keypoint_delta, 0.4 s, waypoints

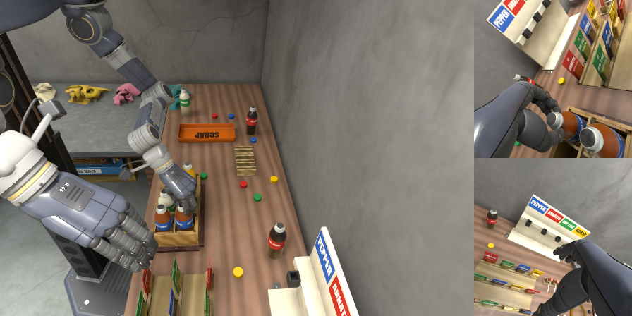R -173 385 239, 0 100 0, 99 0 -14, 96, tips 15 -12 123, 21 106 124, 4 106 125, -13 107 122, -28 104 102. L -136 681 542, 8 100 2, -80 6 59, 22, tips 15 -25 124, 24 -62 126, 6 -62 125, -10 -43 56, -22 -41 51. Base. Camera 834, 2 66 75, 100 -4 0

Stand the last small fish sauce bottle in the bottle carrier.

R500500500500500500500500500 L500507500492500506508499494t500505500i500495500m500496500r500501500l500500500
